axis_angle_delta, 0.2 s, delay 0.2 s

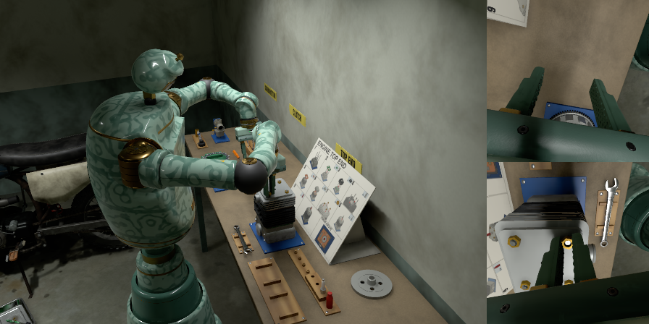R 418 -33 212, 0 1 -100, -88 -47 0, 12. L 370 252 207, 7 -20 -98, -97 -26 -1, 56. Base. Camera 380 -1330 976, -3 89 -45, 100 0 -6

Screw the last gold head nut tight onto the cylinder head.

right position: 0.0 -0.2 -0.2; rotation: -0.01 0.01 -1.00 18.4; gripper: 2.7
left position: 0.0 -0.1 0.0
base: 0.0 0.0 0.0
